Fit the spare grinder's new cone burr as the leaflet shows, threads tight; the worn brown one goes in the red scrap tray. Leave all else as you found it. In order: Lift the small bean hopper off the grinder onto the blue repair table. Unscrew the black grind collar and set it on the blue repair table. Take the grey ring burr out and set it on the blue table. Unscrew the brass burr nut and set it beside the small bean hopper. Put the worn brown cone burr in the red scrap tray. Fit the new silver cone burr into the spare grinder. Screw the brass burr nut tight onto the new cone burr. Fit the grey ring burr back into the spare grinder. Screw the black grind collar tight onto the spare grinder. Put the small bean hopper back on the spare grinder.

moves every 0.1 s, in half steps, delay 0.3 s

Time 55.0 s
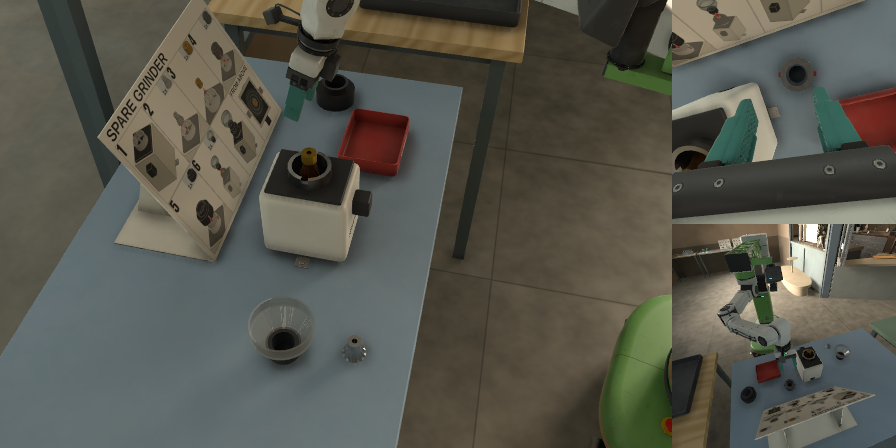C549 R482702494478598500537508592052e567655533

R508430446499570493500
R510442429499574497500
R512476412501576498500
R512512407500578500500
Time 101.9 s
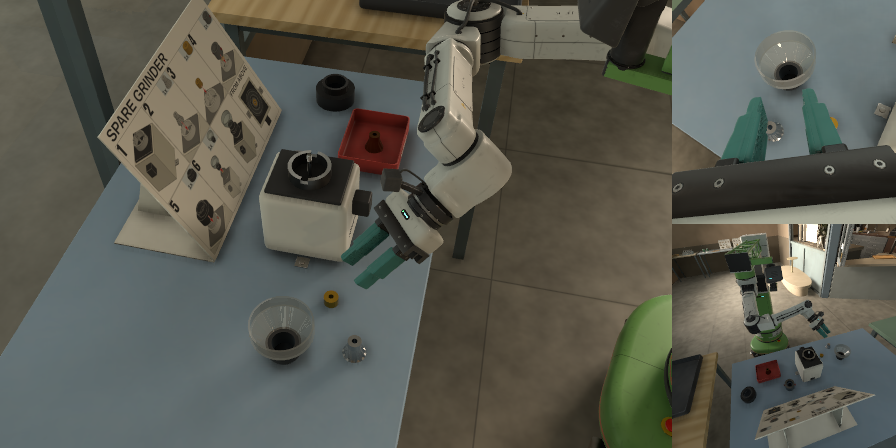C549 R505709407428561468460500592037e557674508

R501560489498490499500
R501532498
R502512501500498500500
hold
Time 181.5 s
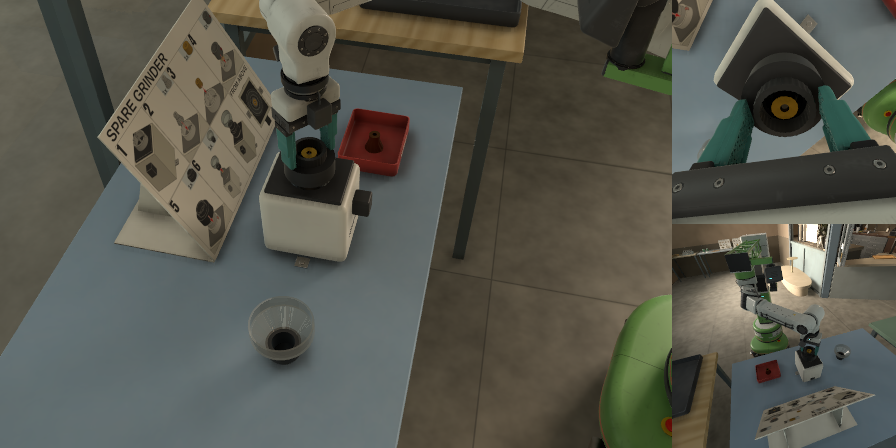C549 R487699459500600500574500567066e557639503

R502500501500386500500
R501500498500386500500
R500498500499388502500
R500498500499388502500
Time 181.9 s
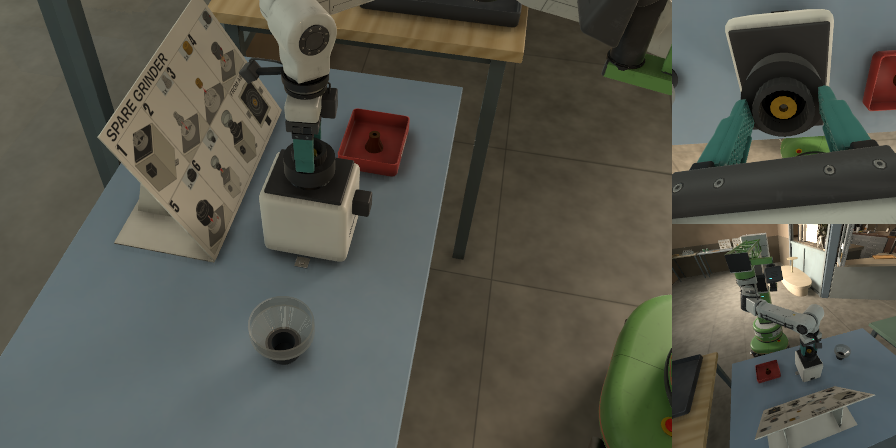C549 R487699459500600500503500600066e557640504

R500498500500386500500
R500500500500386500500
R500500500500388500500
R502500501500388500500
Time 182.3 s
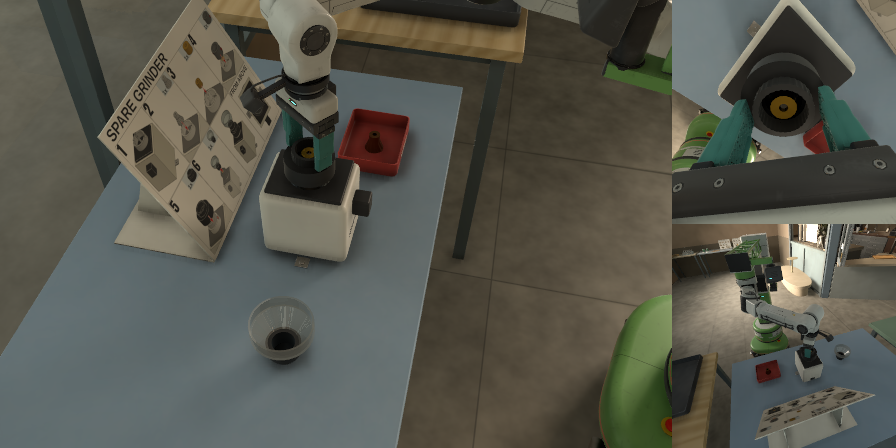C549 R487699459500600500429500571066e557641504

R501500498500386500500
R500498500500386500500
R500498500500388500500
R500498500500388500500
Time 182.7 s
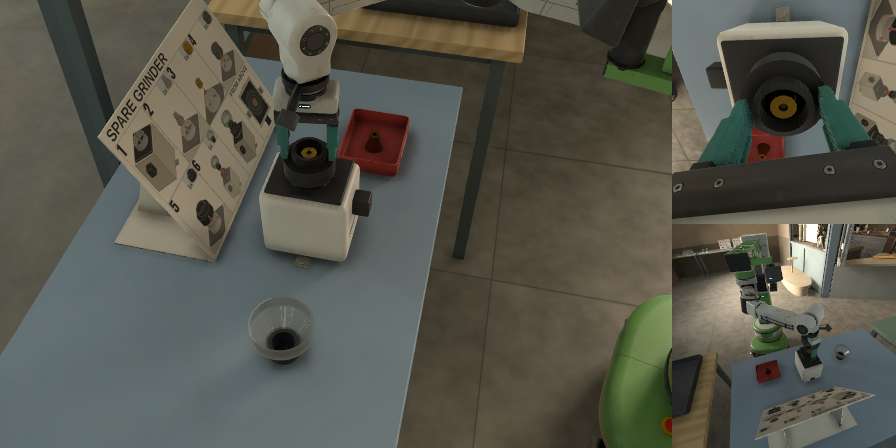C549 R487699459500600500400500498066e556643504

R500500500500386500500
R500500500500386500500
R502500501500388500500
R502500501500396500500
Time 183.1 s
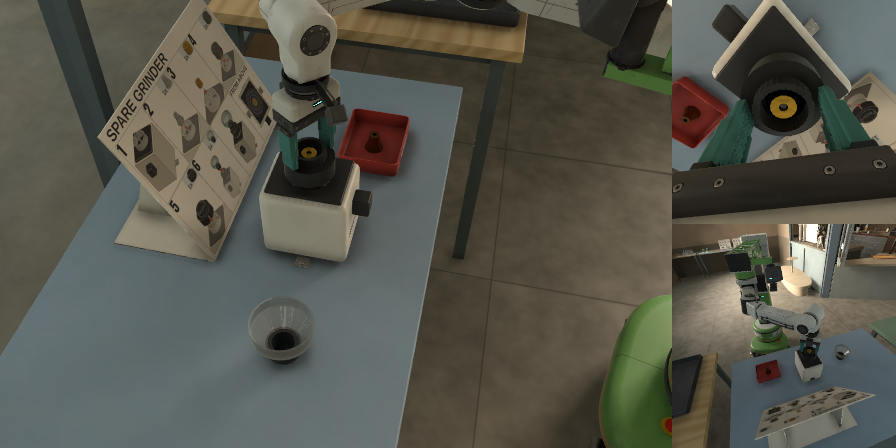C549 R487698459500600500433500426066e556644504

R500498500500432500500
R501498498500472500500
hold
R500500500500500500478
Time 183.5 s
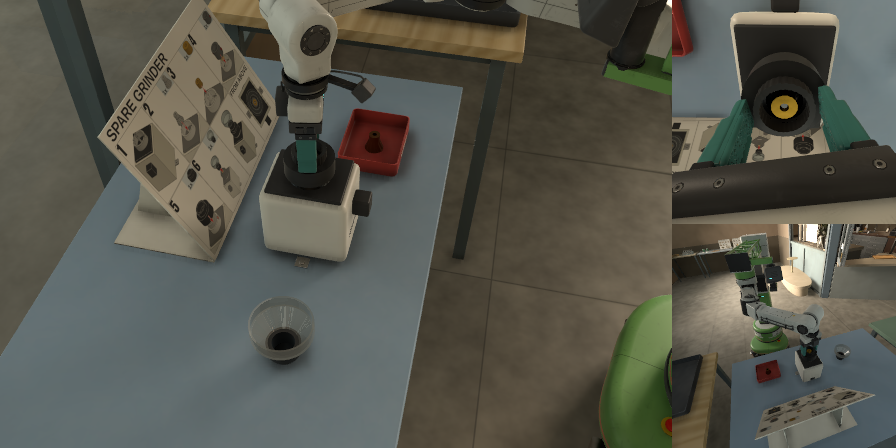C549 R487699459500600500497500400066e556645505

hold
hold
hold
hold
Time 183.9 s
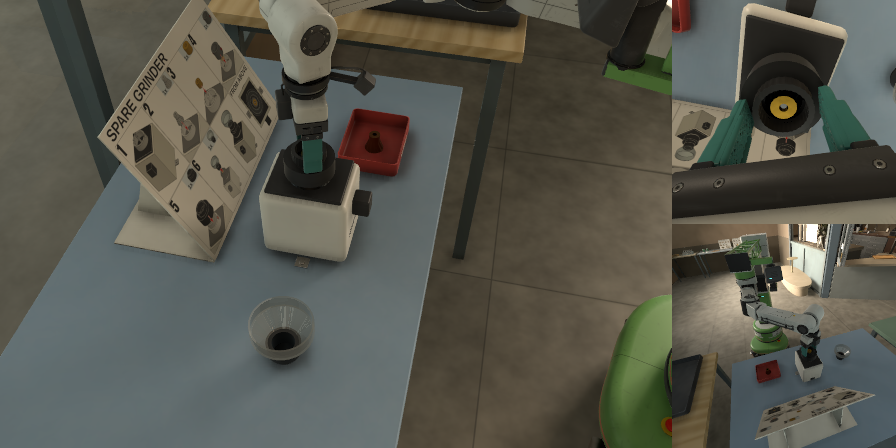C549 R487699459500600500518500402066e556645505

hold
hold
hold
hold
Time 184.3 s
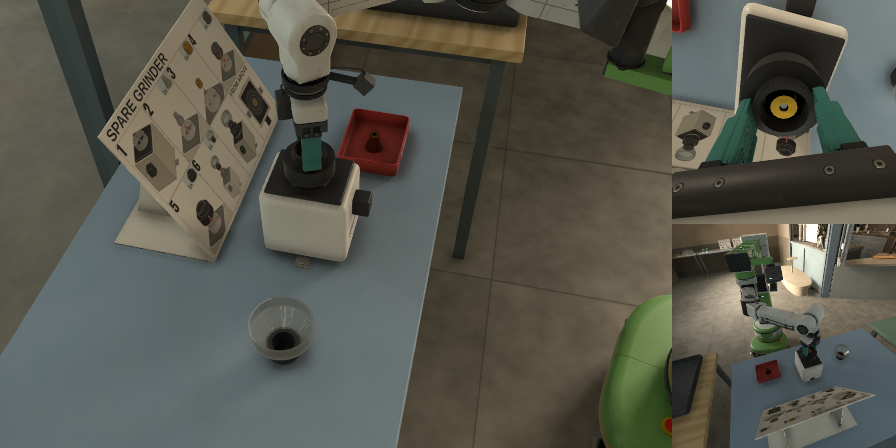C549 R487699459500600500518500402055e556645504

hold
R500498500500546500500
R500498500500590500500
R500498500500612500500
R500498500500612500500
R500498500500614500500
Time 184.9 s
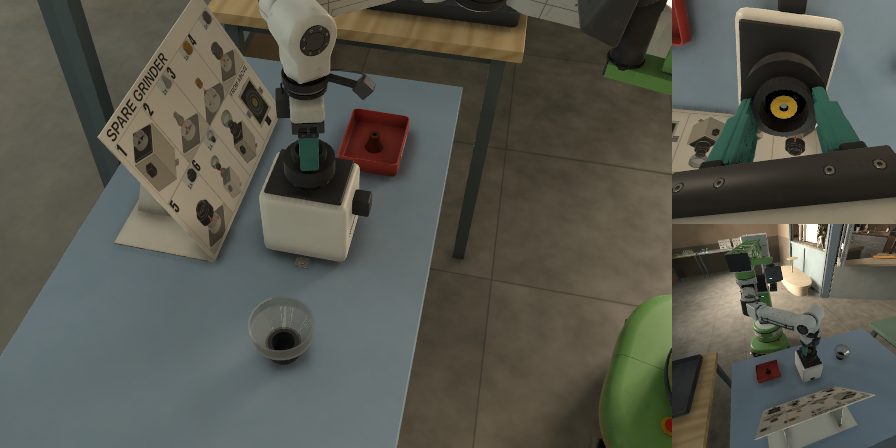C549 R487699459500600500497500400055e556645504

R500498500500614500500
R500498500500614500500e501490498
R500498500500612500500
R500498500500612500500
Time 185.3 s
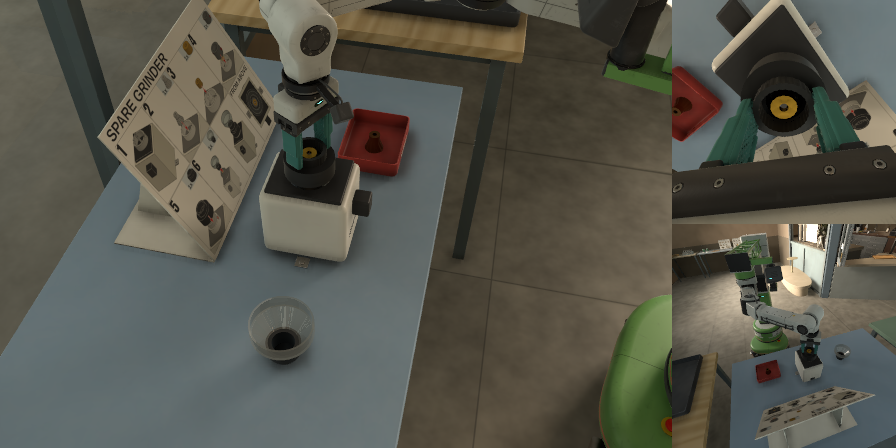C549 R487699459500600500426500433055e556644505

R500498500501614498500
R500498500501614498500
R500498500501614498500
R500498500501614498500
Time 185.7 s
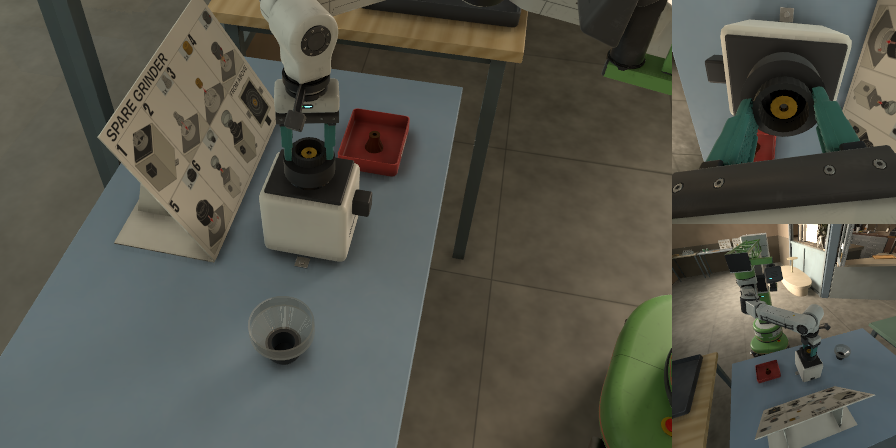C549 R487699459500600500400500507055e556643505

R500498500500614500500
R500498500500614500500
R500498500500614500500
R498498499500612500500
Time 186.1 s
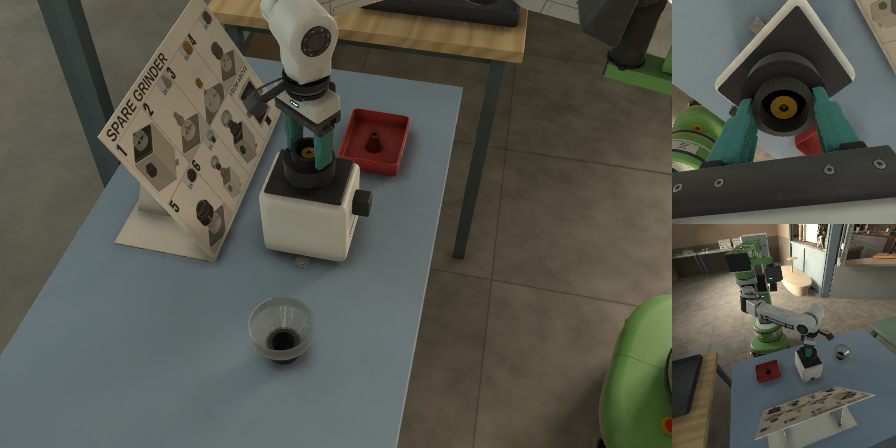C549 R487699459500600500437500578055e557642504

R500498500500612500500
R500498500500614500500e502488496
R500498500500614500500
R500498500500614500500
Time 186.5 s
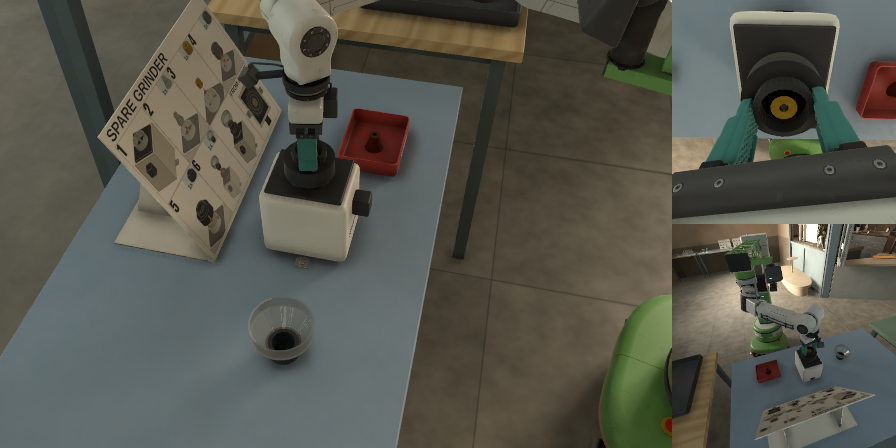C549 R487699459500600500512500599055e557641504

R500498500500612500500
R500498500500612500500
R500498500500614500500
R500498500500614500500
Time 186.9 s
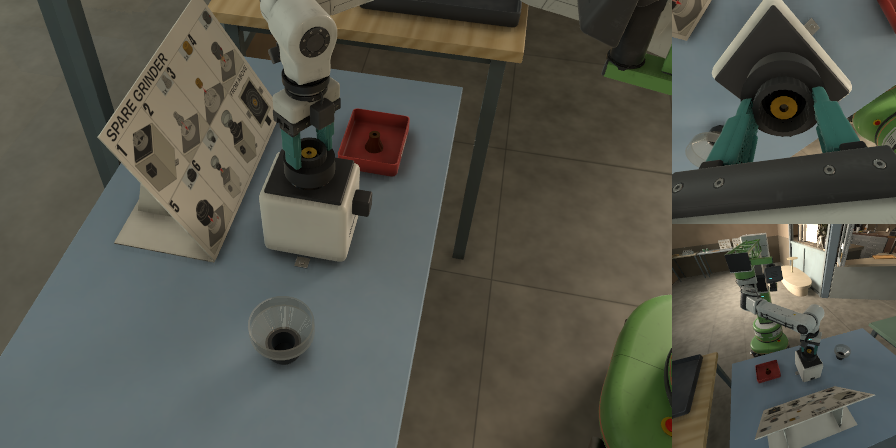C549 R487699459500600500574500567055e557639503

R500498500500614500500
R500498500500614500500
R500498500500606500510
R500498500500568500500
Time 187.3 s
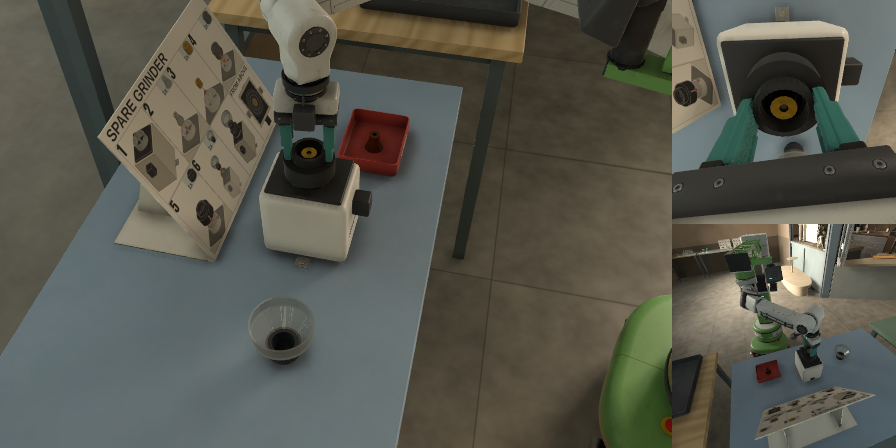C549 R487699459500600500598500482055e557637503

hold
R500498500500504500500
hold
hold
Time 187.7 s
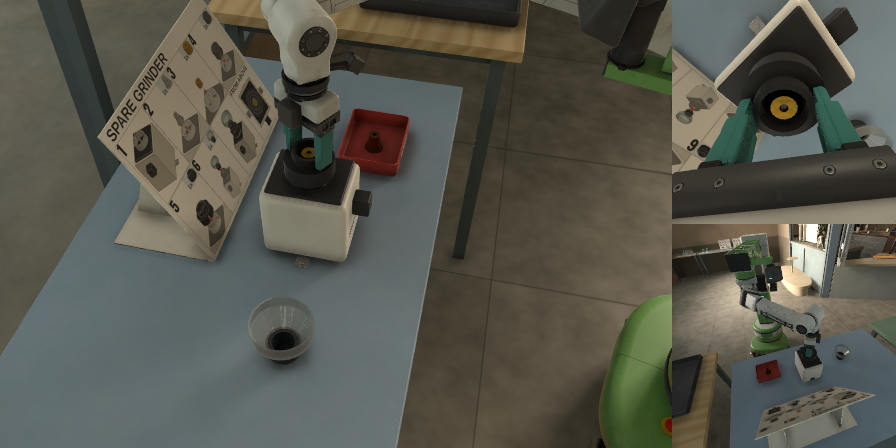C549 R487699459500600500571500429061e557636503

R502500501500456500500
R502500501500410500500
R500500500500388500500
R500500500500388500500
R500500500500388500500
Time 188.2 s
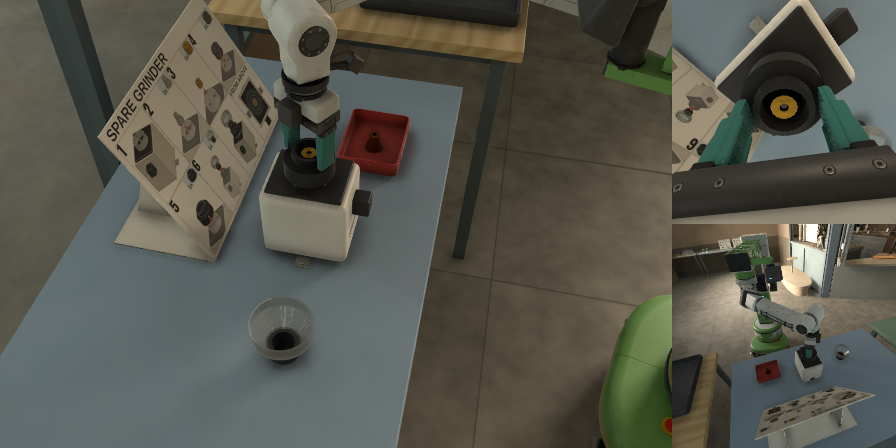C549 R487699459500600500572500431065e557636503

R500500500500388500500
R500498500500388500500
R500498500499388502500
R502498501499388502500
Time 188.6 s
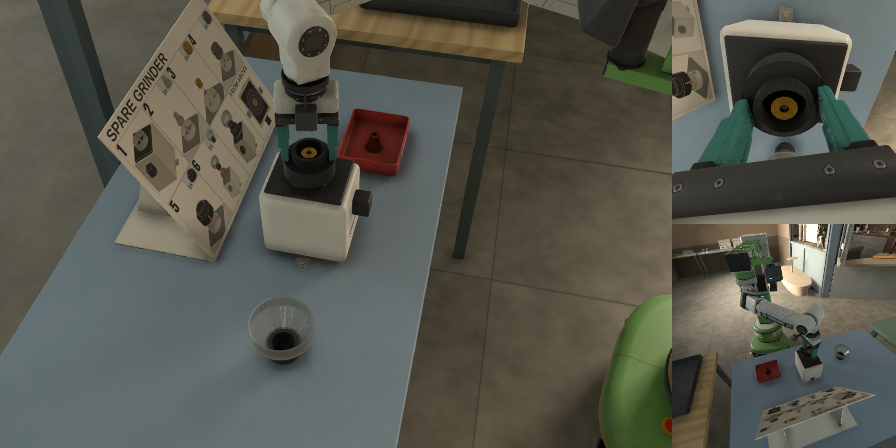C549 R487699459500600500599500512065e557638503

R502500501500388500500
R500500500500388500500
R500500500500388500500
R500498500500388500500
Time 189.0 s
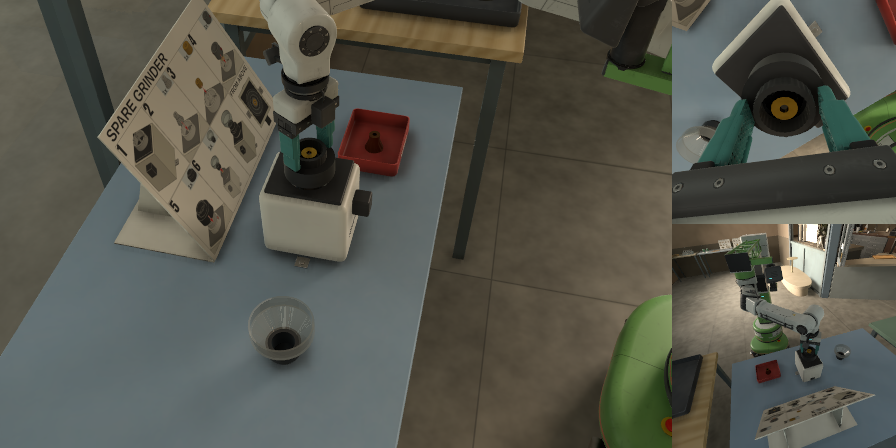C549 R487699459500600500560500580065e557640504

R500498500500388500500
R501500498499388502500
R501500498499388502500
R500500500500388500500
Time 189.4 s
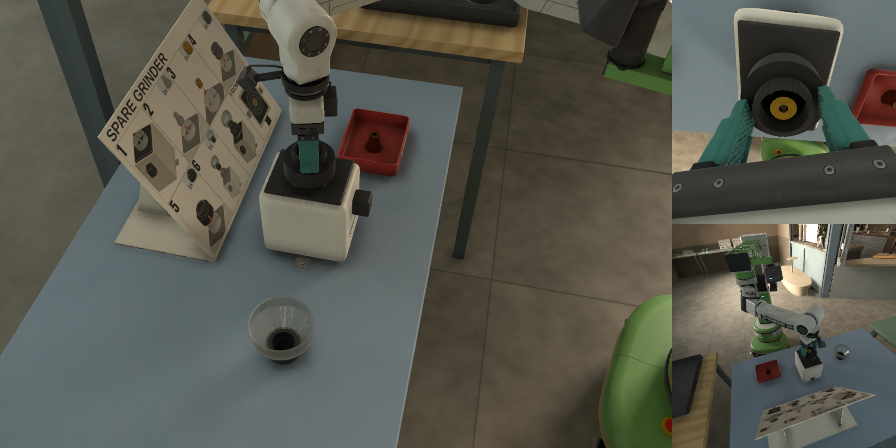C549 R487699459500600500495500600065e556641504

R500498500500388500500
R502500501500388500500
R502498501500386500500
R500498500500386500500
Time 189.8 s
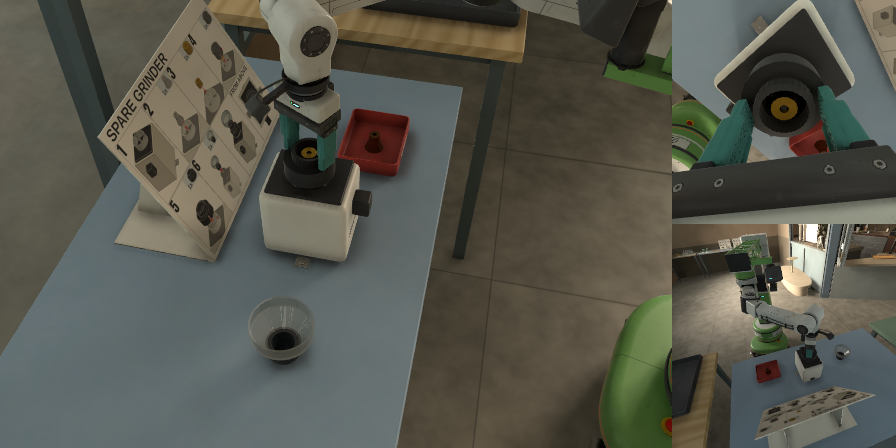C549 R487699458500600500418500557065e556642504

R500498500500396500500
R500500500500434500500
R500500500500472500500
hold
